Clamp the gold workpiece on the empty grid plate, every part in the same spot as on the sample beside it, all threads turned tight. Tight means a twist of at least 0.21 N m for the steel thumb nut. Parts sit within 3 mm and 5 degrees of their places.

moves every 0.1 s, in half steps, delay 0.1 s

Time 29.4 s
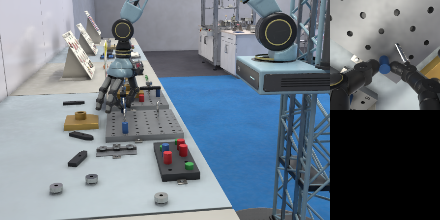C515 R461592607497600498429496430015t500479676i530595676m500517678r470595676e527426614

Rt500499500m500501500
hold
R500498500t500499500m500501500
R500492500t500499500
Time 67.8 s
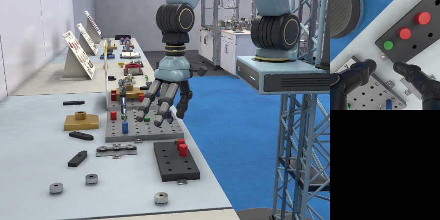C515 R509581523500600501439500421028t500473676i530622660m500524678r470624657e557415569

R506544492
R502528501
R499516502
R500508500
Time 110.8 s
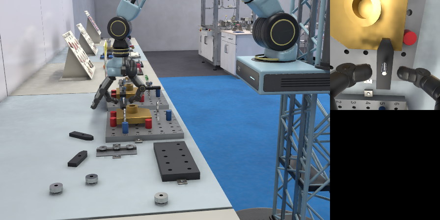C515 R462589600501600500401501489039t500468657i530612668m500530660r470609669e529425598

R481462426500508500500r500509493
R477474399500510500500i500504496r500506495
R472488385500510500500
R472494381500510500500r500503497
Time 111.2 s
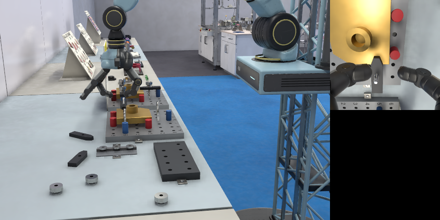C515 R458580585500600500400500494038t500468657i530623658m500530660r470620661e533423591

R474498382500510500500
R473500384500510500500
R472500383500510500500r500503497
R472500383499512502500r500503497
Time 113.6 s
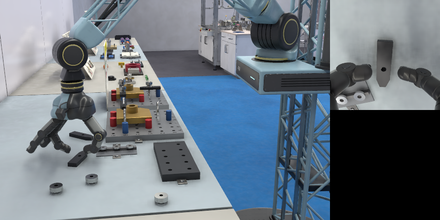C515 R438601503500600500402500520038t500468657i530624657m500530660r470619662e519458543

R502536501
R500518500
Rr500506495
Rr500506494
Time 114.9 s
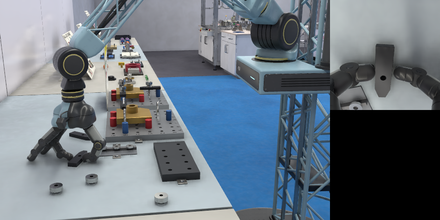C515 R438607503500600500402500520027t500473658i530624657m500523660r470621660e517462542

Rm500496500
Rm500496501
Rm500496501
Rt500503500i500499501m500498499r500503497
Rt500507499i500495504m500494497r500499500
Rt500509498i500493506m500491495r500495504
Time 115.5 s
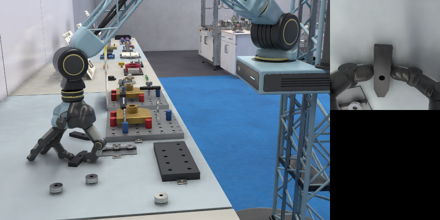C515 R438607503500600500402500520023t500471657i530624657m500518660r470621661e517462542

Ri500492506r500493506
Rt500508498i500492506m500489495r500491507
Rt500508497i500492506r500491507
Ri500492505m500488495r500491507
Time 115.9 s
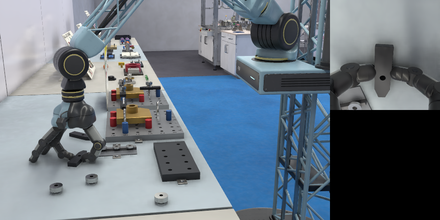C515 R438607503499600500402499519021t500474658i530617663m500518659r470618663e517461542

R504502502i500492505
R504488500
R505468503i500492505r500492506
R507442513499498497500i500492505
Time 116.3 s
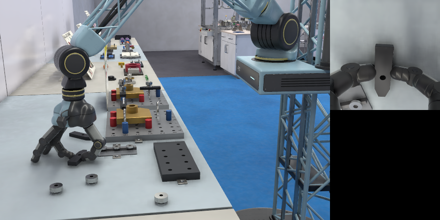C515 R438605503499600500402499519020t500474658i530611667m500518660r470612667e518460542

R512422526499496497500i500493504
R525414548499492497500i500494504
R537420568501488498500i500494503
R546436586501486498500i500494503
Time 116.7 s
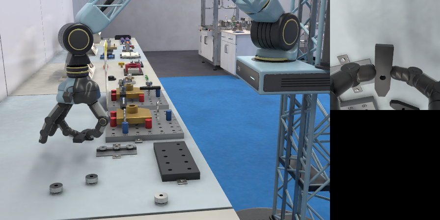C515 R442589510500600499401500515020t500474658i530603672m500518660r470608670e523449548

R551452595501484498500i500494503
R553466600501484498500
R554474603501482498500i500496502
R554484603501482498500
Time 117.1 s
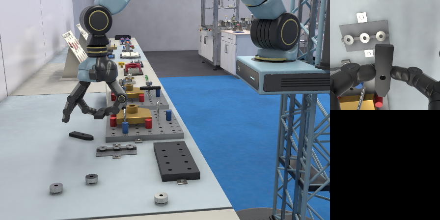C515 R453580531499600499400499503020t500474658i530596675m500518660r470608670e531433562

R553490600501484498500
R549496590501486498500
R542500577501486498500
R526510551
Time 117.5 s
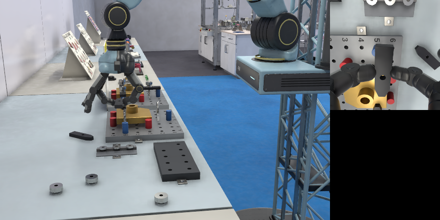C515 R464578551500600499400500491020t500474658i530594676m500518660r470608670e538423575

R512518524503496499500
R504520506
R502514501
R499506502
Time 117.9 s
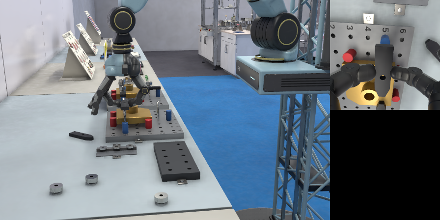C515 R467582556500600500401500487020t500474658i530594676m500518660r470608670e538422578

hold
hold
hold
R501500498
R500502496502502501500
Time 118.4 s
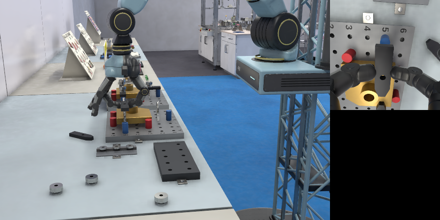C515 R467582556500600500401500488020t500474658i530594676m500518660r470608670e537423577

R499506497
R500512500
R499522502
R500532500
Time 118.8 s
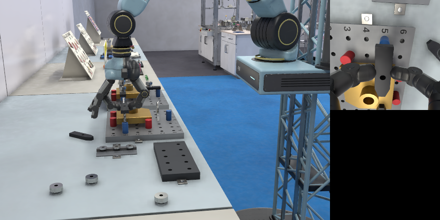C515 R467585556500600501401500488020t500474658i530594676m500518660r470608670e536424576

R500536500
R502532501
R502520501
hold
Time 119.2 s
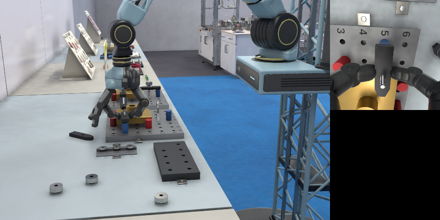C515 R467592556500600501401500488020t500474658i530594676m500518660r470608670e531428574

hold
R500500500t500506498m500491496
Rt500502499m500497499
R500500500t500499500m500500501
Rm500501500
Rt500499500
R500500500t500499500m500501499
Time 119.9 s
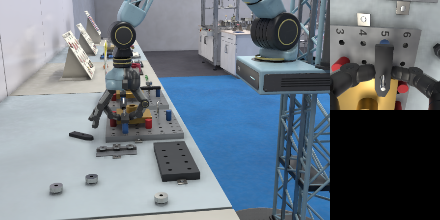C515 R467592556500600501401500488024t500473658i530594676m500520661r470608670e531428574

R500498500t500497500i500502499m500503500r500501499
R500494500t500493501i500511495m500509499r500506496
R500482500t500492500i500516491m500510500r500511492
R500466500t500496500i500520488m500507500r500510493
R499448502500498500500t500500499i500518488
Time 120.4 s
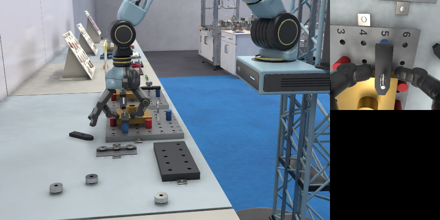C515 R467591556500600501401500488036t500467658i530604672m500527660r470611668e532427574

R491440500500492500500t500502500i500514490r500505495
R457448496500470500500r500507494
R421466492500446500500i500504497r500507494
R398492489499432497500t500501500i500502498
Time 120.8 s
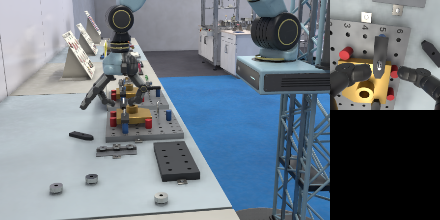C515 R463579555499600501402499478039t500467658i530622659m500530660r470620661e537423578

R394512489499428497500r500502498e424552518
R400538490498430499500
R411558489499438502500
R436574495499456502500
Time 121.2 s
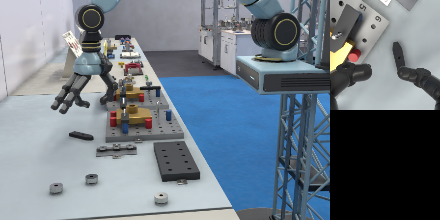C515 R441581553501600500427501432038t500468658i530624657m500530660r470624657e521433582

R462576496499472502500
R483562498
R495544497499496502500
R500526500
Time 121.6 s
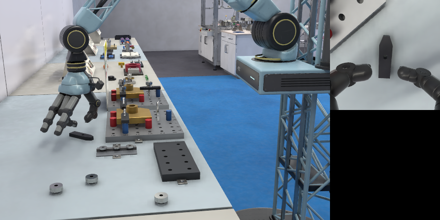C515 R431596552501600500445501416038t500468658i530624657m500530660r470625657e508446583

R502516501
R502508501
hold
hold
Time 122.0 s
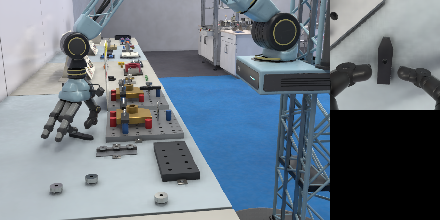C515 R431600552500600500446500416038t500468658i530624657m500530660r470625657e507449583

hold
R500502500
R500508500
R499524502
R499538502
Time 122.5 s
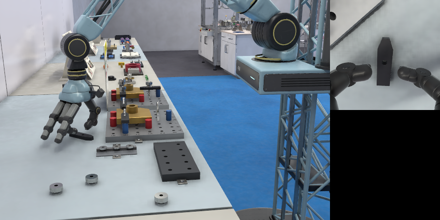C515 R431602552500600500445500416038t500468658i530624657m500530660r470625657e506449582

R500532500
R499516497
hold
hold
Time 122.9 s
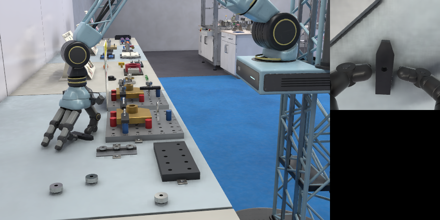C515 R431607552500600500445500416038t500468657i530624657m500529659r470625657e504453582

R502504501t500503501m500497501
Rt500505501m500496501
hold
R500504500t500504500m500495500
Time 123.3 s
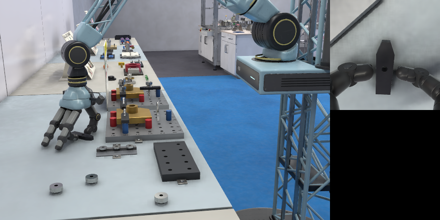C515 R431607552500600500445500416032t500471658i530624657m500526660r470625657e504452582

Rm500495500
Rt500503500
Rm500496501
Rt500503501m500500501
R500502500t500499500m500498500r500499501
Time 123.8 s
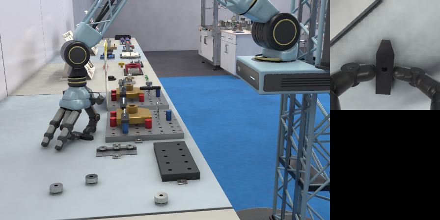C515 R431607552500600500445500416023t500474658i530624657m500521660r470625657e504453582

Rt500502498i500495504m500494497r500495505
Rt500505497i500493506m500490495r500493506
Ri500492506m500490495r500493506
Rt500507498i500492506m500490496r500492506
R502498501i500492506m500490496r500492506
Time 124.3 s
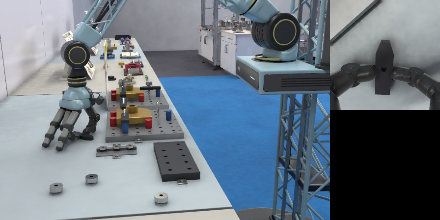C515 R430607552500600500446500416021t500475657i530620661m500519659r470621661e504453582

R502482501i500492506r500492506
R502460501t500507497i500492505m500489495r500492506
R502426501502500501500i500492505r500492505
R504402500502504501500i500492505r500492505
